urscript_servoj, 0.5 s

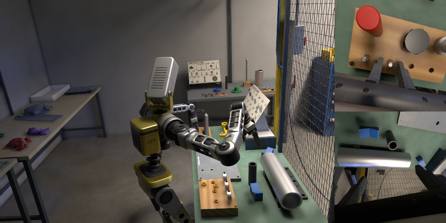R joints 100 84 -75 125 -91 91 -130, 392 -339 1099, 41 0 -91, 13 99 6, 110. L joints 51 53 -51 62 74 -72 -29, 536 431 828, 21 -13 -97, -50 -86 0, 32. Torso joints 423. Base. Camera -523 -1325 1775, 39 85 -35, 89 -45 -10
servoj([1.7392, 1.4574, -1.3132, 2.1883, -1.5876, 1.5939, -2.2764]) # right
rq_move(0) # right
servoj([0.8816, 0.9238, -0.8851, 1.0844, 1.2989, -1.2625, -0.5120]) # left
rq_move(182) # left
set_torso([0.423])
set_base([0.000, 0.000, 0.0000])

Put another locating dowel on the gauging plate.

servoj([0.8807, 0.9213, -0.8901, 1.0862, 1.2871, -1.2588, -0.5047]) # left
rq_move(255) # left
set_base([0.000, 0.000, -0.0001])
